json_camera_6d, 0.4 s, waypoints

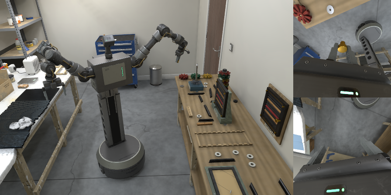R -625 -10 1542, 5 87 50, 86 -29 43, 110. L 332 -398 2405, -19 77 61, -55 43 -72, 26. Base. Camera 2001, -5 -87 -49
{"right": {"position": [-0.625, -0.010, 1.542], "rotation": [-0.514, -0.403, 0.757, 0.856, -0.292, 0.426], "gripper": 0.110}, "left": {"position": [0.332, -0.398, 2.405], "rotation": [0.815, 0.468, -0.341, -0.548, 0.433, -0.716], "gripper": 0.026}, "base": [0.000, 0.000, 0.000]}

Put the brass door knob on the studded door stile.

{"right": {"position": [-0.626, -0.011, 1.543], "rotation": [-0.515, -0.402, 0.757, 0.856, -0.292, 0.427], "gripper": 0.110}, "left": {"position": [0.331, -0.399, 2.405], "rotation": [0.816, 0.467, -0.342, -0.548, 0.434, -0.715], "gripper": 0.000}, "base": [0.000, 0.000, -0.219]}
